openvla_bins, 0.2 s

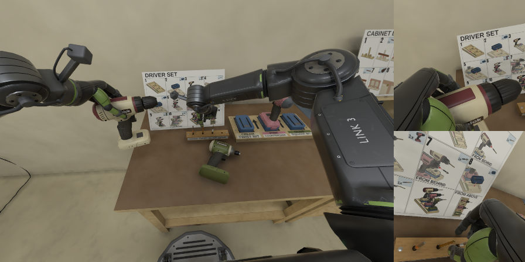R 31 -43 643, 0 70 71, 42 -65 64, 9, tips 15 30 124, 15 63 125, 6 43 75, -10 40 66, -22 39 59. L -235 -72 426, 39 46 79, 35 72 -60, 45, tips 15 -15 125, 21 -75 125, 4 -74 125, -13 -71 121, -27 -72 109. Base. Camera 539, 0 -70 -71

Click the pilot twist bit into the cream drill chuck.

128 137 135 126 128 128 23 128 128 128 128 128 128 128 128 128 128 128 128 128 128 128 128 128 128 128 128 128 80 128 128 128 128 128 128 128 128 128 128 128 128 128 128 128 128 128 128
